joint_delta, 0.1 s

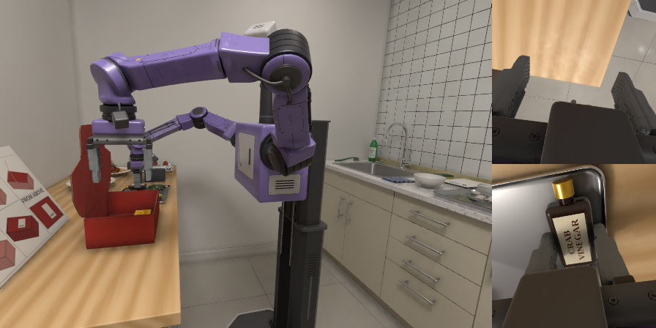R joints 125 51 25 75 -36 -76 27, 550 -471 31, 0 0 -100, -5 -100 0, 44. L joints 157 41 28 98 -14 -95 -35, 491 279 244, 0 -9 -100, -100 -1 0, 94. Torso joints 707. Base. Camera 387 890 379, -28 -94 -18, -96 28 3

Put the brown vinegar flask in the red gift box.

R510500498502504490503495 B500500500
